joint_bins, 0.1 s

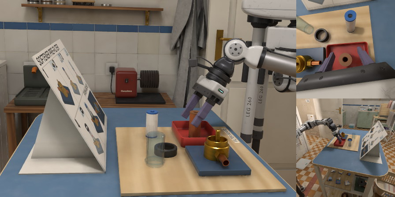R joints -43 94 73 122 -85 -74 147, 695 -214 71, 36 -41 -84, -75 -66 0, 70. Torso joints 511. Base. Camera 1633 107 371, -87 -43 -24, -45 89 3

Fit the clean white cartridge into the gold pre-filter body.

136 133 127 122 128 127 122 163 128 128 128 128
